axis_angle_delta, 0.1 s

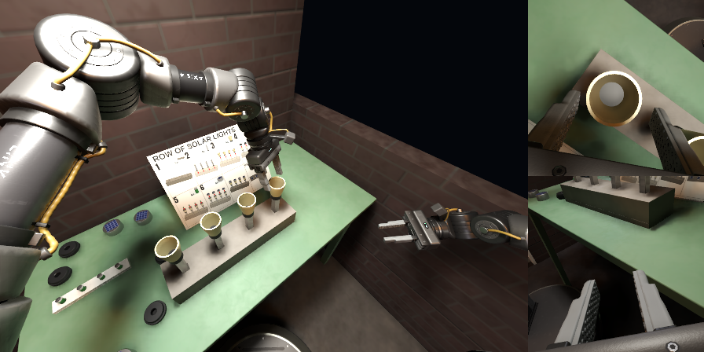R 426 -399 98, 7 95 -32, 100 -4 8, 35. L 545 -39 233, -17 -29 -94, -86 51 0, 70. Base. Camera 131 -3 663, 70 -1 -71, -2 -100 0

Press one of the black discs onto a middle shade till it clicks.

right position: 0.0 0.1 0.0; rotation: -0.99 -0.05 -0.14 0.1
left position: 0.4 4.9 1.5; rotation: -0.05 -0.99 0.10 0.5; gripper: 7.5
base: 0.0 0.0 0.0
